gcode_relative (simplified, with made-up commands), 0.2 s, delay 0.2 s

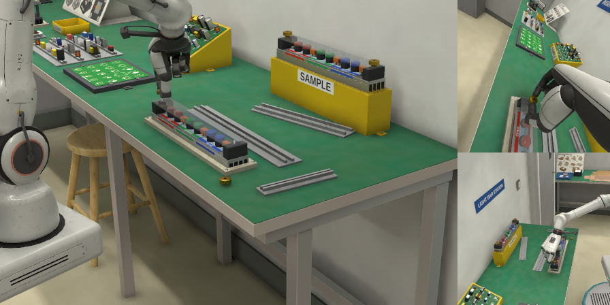R 571 134 72, 1 0 -100, 56 83 1, 9, tips 25 45 154, 25 86 156, 9 64 89, -14 60 80, -31 59 72. Base. Camera -588 -1281 688, 64 66 -39, 71 -71 -3

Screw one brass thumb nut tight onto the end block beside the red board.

G91 G1 X0.9 Y-0.2 Z-4.5 A0.6 B-0.8 C0.0 S0.0
